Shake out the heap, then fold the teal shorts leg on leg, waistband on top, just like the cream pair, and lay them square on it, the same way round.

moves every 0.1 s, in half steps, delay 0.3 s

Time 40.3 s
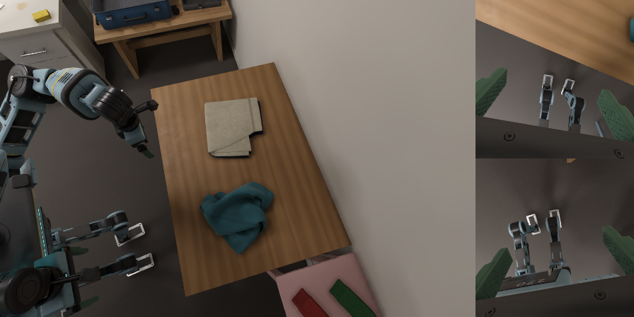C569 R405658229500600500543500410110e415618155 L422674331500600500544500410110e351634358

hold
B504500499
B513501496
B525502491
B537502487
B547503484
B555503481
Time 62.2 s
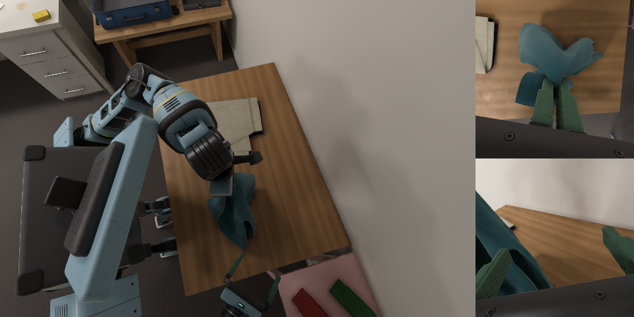C569 R517679235552521583585500447110e439667130 L497652289517598501500501400006e441621346

hold
hold
hold
hold
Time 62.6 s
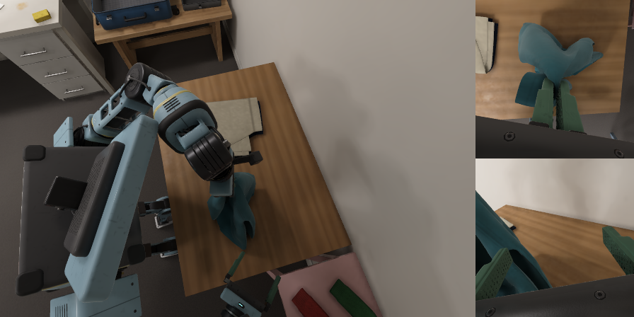C569 R517679235552521583585500447110e439667130 L497652289517598501500501400006e441621346

hold
hold
hold
R500496500 L500494500
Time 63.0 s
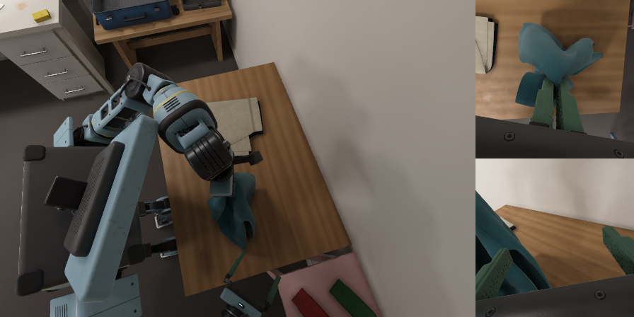C569 R517679235552521583585500447110e439667130 L497652289517598501500501400006e441621346

R500486500e500494500 L500486500e510504502
R500474500e498482500 L498472500498500498500e516504503
R500462500e498472500 L498460500e516498499
R498456500500500500500e498470500 L498452502e514490493
R498448500e498468500 L498448500e508480489
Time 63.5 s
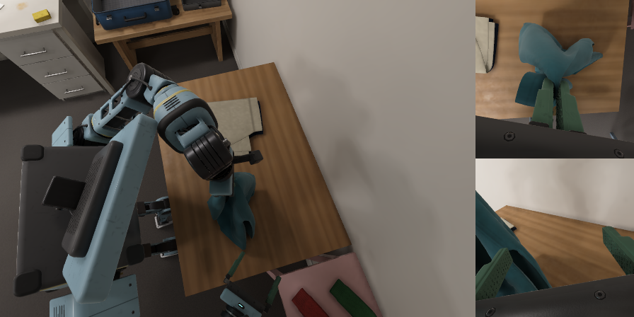C569 R517675235552521583585499447110e439665130 L497649289518598500500500400006e443621346

R500456500e500468500 L498454500e506478491
R500458500500500498500e500468500 L498456500500500498500e504474493
R500458500e498470500 L500458500e502472492
R498454500e498470500 L500456500e500470490
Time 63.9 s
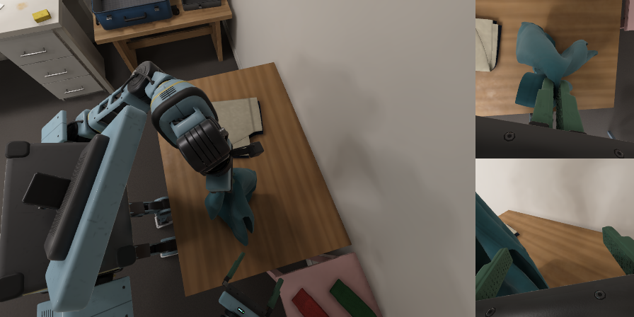C569 R517665235552521583585499447110e439658130 L496638289518598500500500400006e445618345

R498460500e498470500 L498458500e498468491
R500460500e498470500 L498456500e496466491
R500456500e500472502 L498454500500500498500e494466491
R498460500e498476502 L498460500e494468491
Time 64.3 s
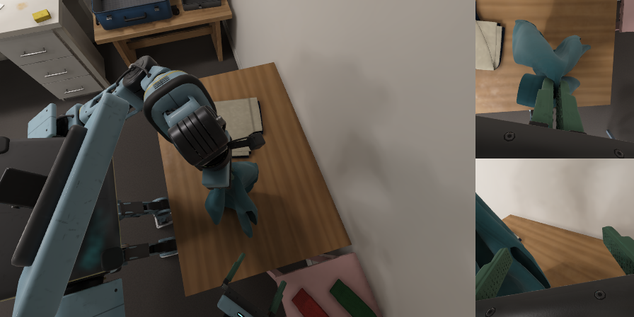C569 R516655235552520583585499447110e439651130 L496629289519598500500500400006e445611343

R498464500500500500500e498480502 L498460500e494470489
R500462498e497478504 L498458500e491466486
R500458498e497480504 L498458500e489464485
R498464500e497484505 L500462500e487468483
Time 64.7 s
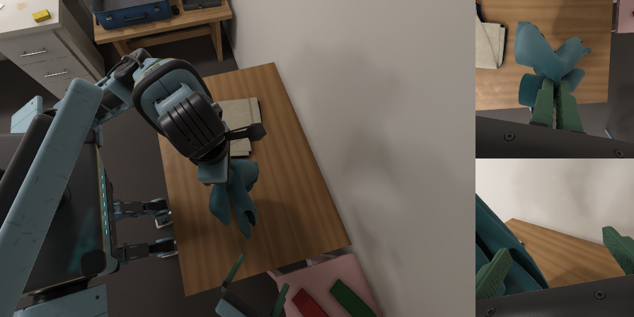C569 R516646235552520583585499447110e439646130 L496619289520598501500501400006e444604341

R500466500e496488507 L502464500e484470478
R502472500500500502500e498492512 L504470501e481474476
R502486500e497500514 L506484501500498502500e483484474
R504502501499500504500e500512512 L508498502499498504500e492500480
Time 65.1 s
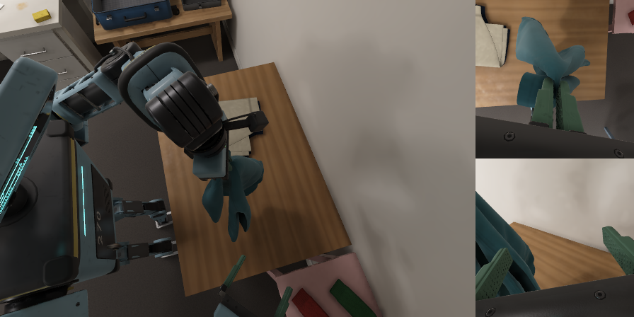C569 R516637235552519583585498447110e438642131 L495611289520598501500501400006e441597337

R504512501e503514507 L507510504e504510491
hold
hold
hold
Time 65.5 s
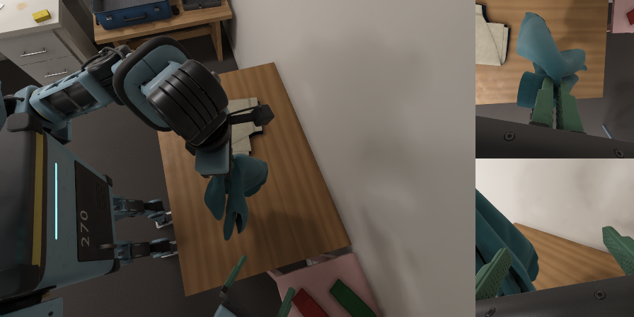C569 R517637235551521583585500447110e438644134 L497611290517599500501500400006e439597333

R498496500
hold
hold
hold
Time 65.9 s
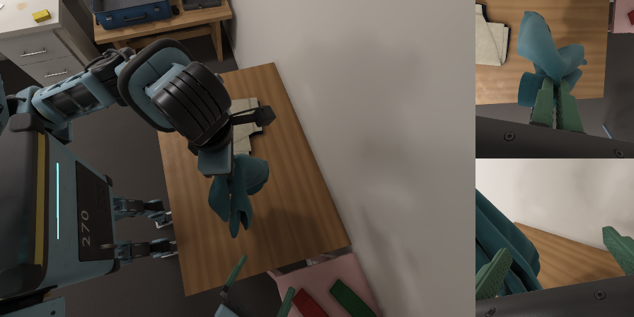C569 R517637235552521583585500447110e438644134 L497610289518598500501500400006e439597333

hold
hold
hold
hold
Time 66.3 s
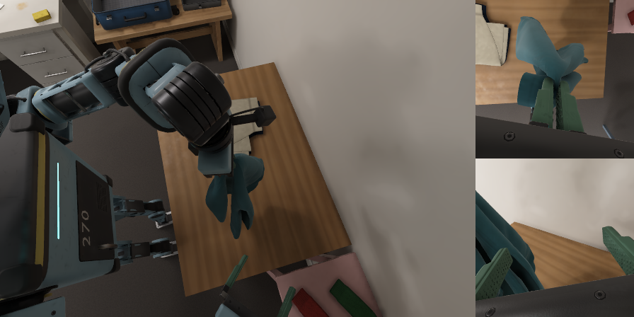C569 R517637235552521583585500447110e438644134 L497610289518598500501500400006e439597333

hold
hold
hold
hold
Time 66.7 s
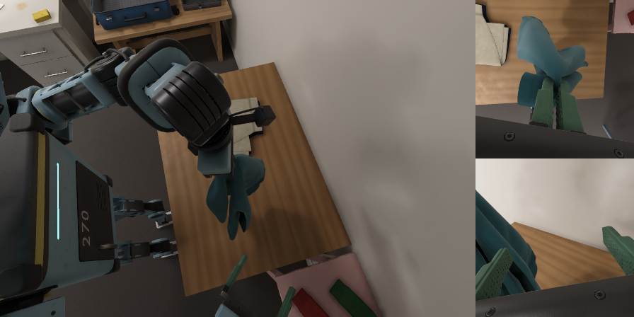C569 R517636235552521583585500447110e438644134 L497610289518598500501500400006e439596333

hold
hold
hold
hold
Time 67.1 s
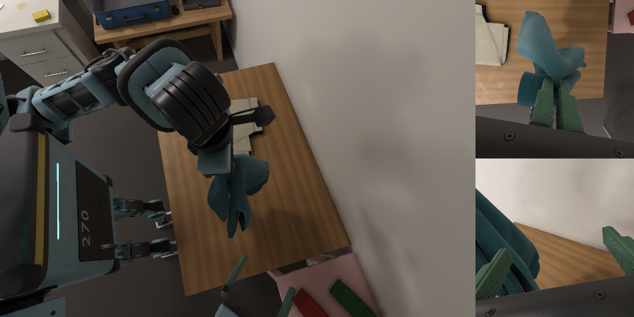C569 R517636235552521583585500447110e438644134 L497610289518598500501500400006e439596333

hold
hold
hold
hold
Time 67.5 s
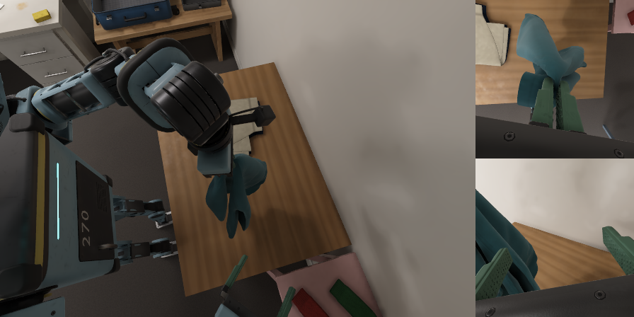C569 R517636235552521583585500447110e438644134 L497610289518598501501500400006e439596333

hold
hold
hold
hold
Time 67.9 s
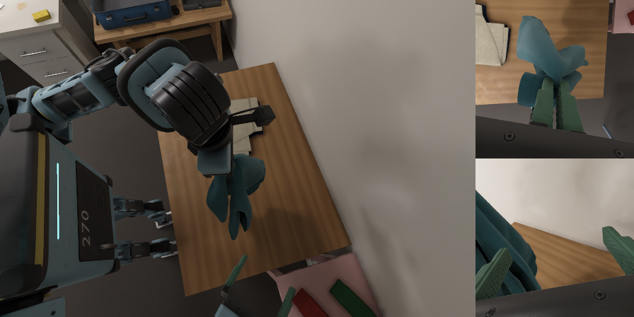C569 R517636235552521583585500447110e438644134 L497610289518598501501500400006e439596333

hold
hold
hold
hold
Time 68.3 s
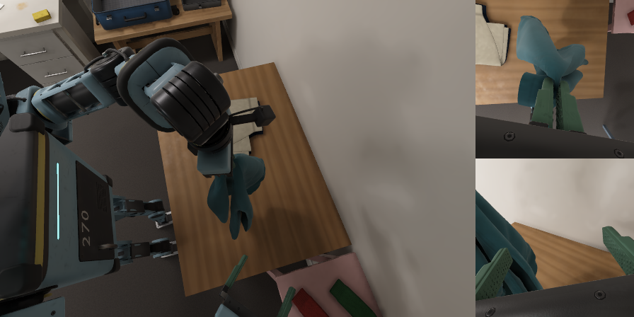C569 R517636235552521583585500447110e438644134 L497610289518598501501500400006e439596333

hold
hold
hold
hold
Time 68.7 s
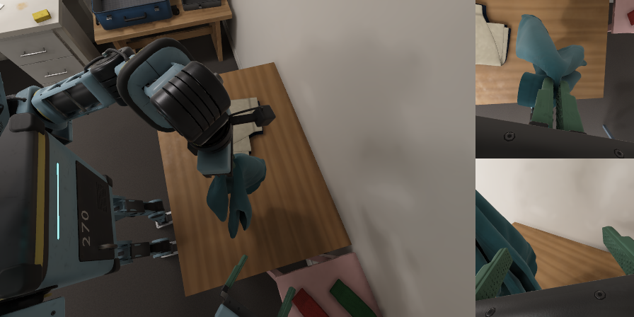C569 R517636235552521583585500447110e438644134 L497610289518598501501500400006e439596333

hold
hold
hold
hold
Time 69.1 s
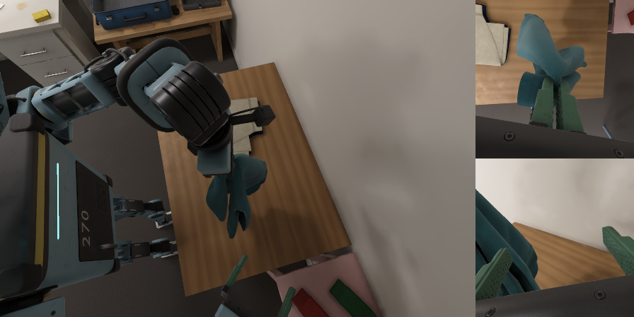C569 R517636235552521583585500447110e438644134 L497610289518598501501500400006e439596333

hold
hold
hold
hold
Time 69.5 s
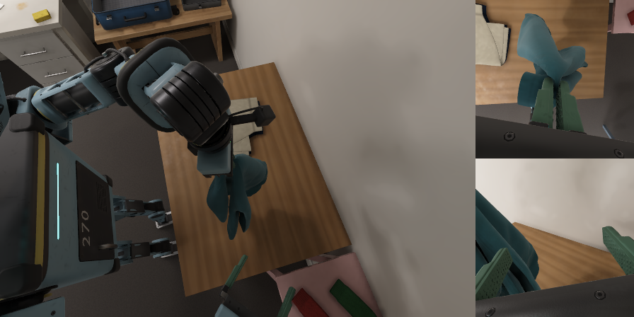C569 R517636235552521583585500447110e438644134 L497610289518598501501500400006e439596333

R498502500500498500500 L500498500502510500500e498492502
R496506501500496502500 L500498500504518499500e492486507
R496510501500494502500 L500498500505524497500e492484511
R495510503500492500500 L500498500505528497500e489482512
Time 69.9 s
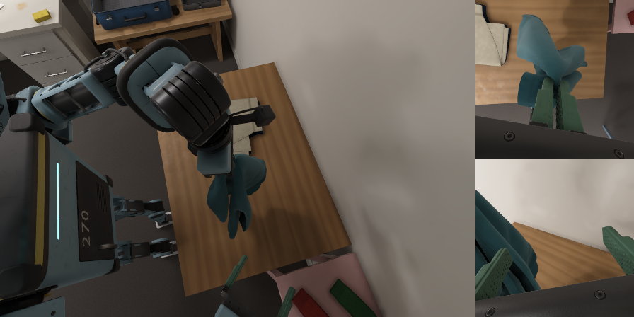C569 R517636235551521584585500448110e438644134 L497610289518598501498501400006e439596333

R493516503498490500500 L500502502507532497500e491484514
R493514503498488500500 L500498500507536495500e491482514
R493514503500488500500 L500498500507536495500e489484514
R493514503500490500500 L500498502507536495500e492484511
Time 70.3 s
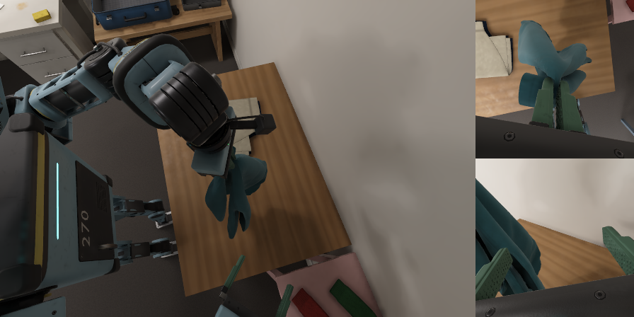C569 R516639235546521586588500453110e438646134 L497610290520598501477505403006e437592336

R493514503498490502500 L500498502507536495500
R491516504498490502500 L502500502507534497500
R493512503500490500500 L502498500507534497500
R493514503500490500500 L502498500507536495500
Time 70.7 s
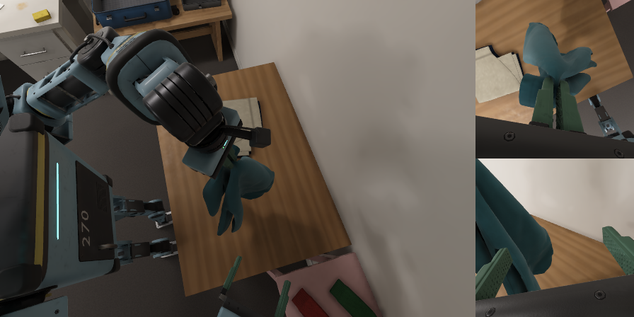C569 R514643236537523590592500462110e438649136 L497610290523597500449512415006e435590339

R493514503500488500500 L500500500507536495500
R493514505500488500500 L500498502507536495500
R493514505500490502500 L502498502507534495500e496496509
R493514505498490502500 L502498502507534497500
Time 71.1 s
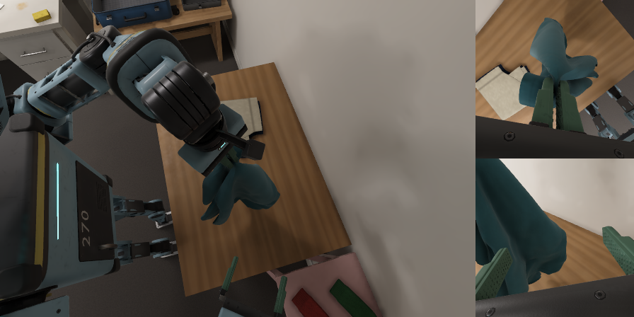C569 R513645237531523592595500468110e439653137 L497610290526597499431517430006e435591340

R493514503498490500500 L500498500507536497500
R493516503500490500500 L500500500507536495500
R493516505500490500500 L500498500507534495500
R493514505498490500500 L500498500507534495500
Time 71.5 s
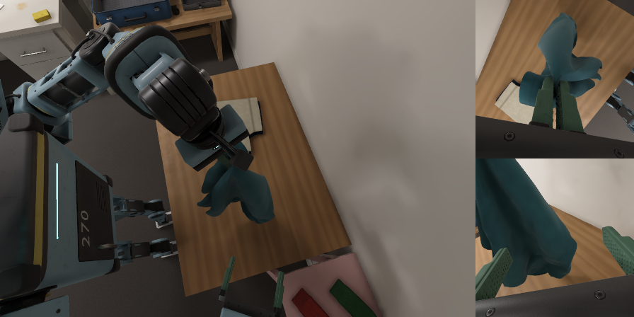C569 R511648237523524594597500476110e440656139 L498610290527596497415522452006e435591342

R493514503498490502500 L500498502509536496500
R495514503498490502496 L500498502511536496500
R495514505498492500500 L502498502511534498500
R493516505498492500494 L502498500511534498500
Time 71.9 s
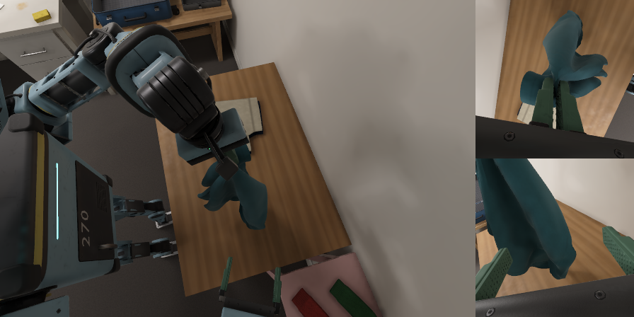C569 R510651238516524596599500483110e441659141 L498610291529595495406528478006e435592344

R493516505498492502500 L500498500511534496500
R495514505498492500500 L500498502511534496500
R493514505498492500500 L500498502511534496500e497494505
R493516505498492500496 L500498502511534496500
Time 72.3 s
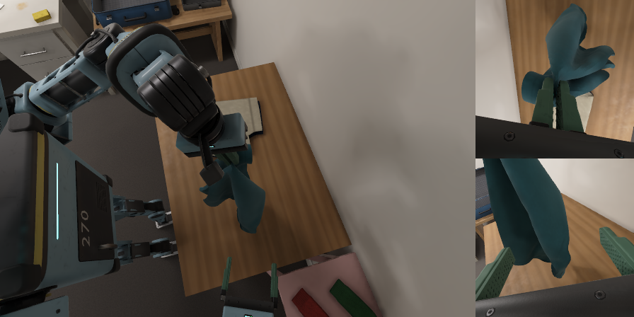C569 R509655239510526596599500490104e442661143 L498610291530595495405530506006e435592344

R495516505498492500500 L500498502513534497500
R495512505498492500500 L500496500511534496500
R493514505498492502500 L500498500511534496500
R493516505498492502496 L502500502511534496500
